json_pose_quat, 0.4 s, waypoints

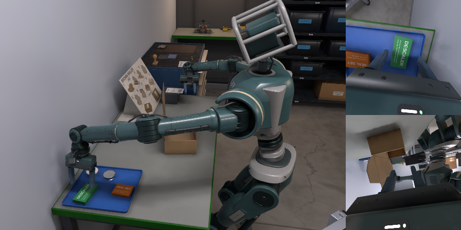R 470 -269 173, -45 81 -37, -87 -49 -1, 40. L 560 522 71, -4 20 -98, 98 22 1, 78. Base. Camera -201 1125 863, 43 -76 -48, -87 -49 -1
{"right": {"position": [0.470, -0.269, 0.173], "rotation": [0.287, -0.716, 0.414, 0.482], "gripper": 0.040}, "left": {"position": [0.560, 0.522, 0.071], "rotation": [0.078, -0.622, -0.776, -0.066], "gripper": 0.078}, "base": [0.000, 0.000, 0.000]}

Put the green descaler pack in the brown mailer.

{"right": {"position": [0.471, -0.268, 0.173], "rotation": [0.285, -0.720, 0.413, 0.480]}, "left": {"position": [0.558, 0.520, 0.059], "rotation": [0.077, -0.622, -0.776, -0.066], "gripper": 0.075}}
